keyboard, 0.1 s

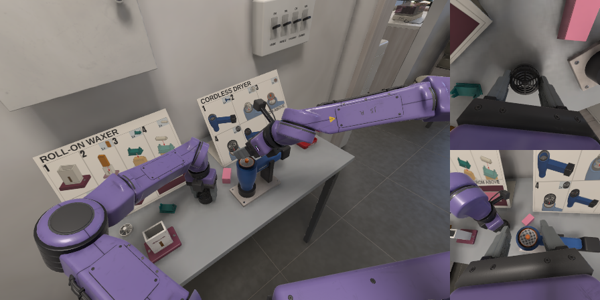R 30 418 467, -52 70 49, 68 0 73, 62. L -121 610 442, 0 100 0, 98 0 -22, 58. Base. Camera 640, -5 67 74, 100 8 0

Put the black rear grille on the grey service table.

L> f4 x10
